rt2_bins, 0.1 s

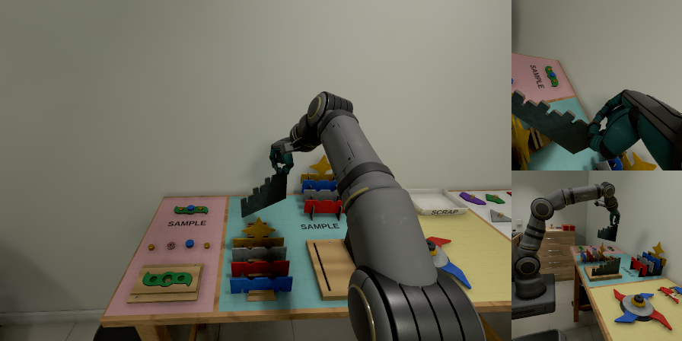R 533 75 232, 4 7 -100, 90 43 6, 0, tips 15 32 90, 16 45 92, 5 38 53. Base. Camera 30 155 529, 87 -4 -50, -4 -100 0

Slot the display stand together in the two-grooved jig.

0 122 119 129 129 129 142 255 128 128 128 128 128 128 128 128 128 128 128 128
